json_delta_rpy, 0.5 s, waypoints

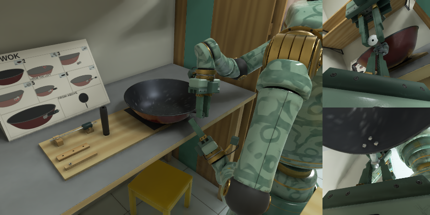R 310 161 101, -16 30 -94, -30 -92 -25, 22. L 337 176 62, 80 -21 56, 22 -76 -61, 7. Base. Camera 24 830 537, 49 -71 -50, -82 -57 1

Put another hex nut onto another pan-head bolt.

{"right": {"position": {"x": 0.0, "y": 0.0, "z": 0.1}, "grip": 0.00}, "left": {"position": {"x": 6.5, "y": -1.5, "z": 3.9}, "grip": 0.00}}
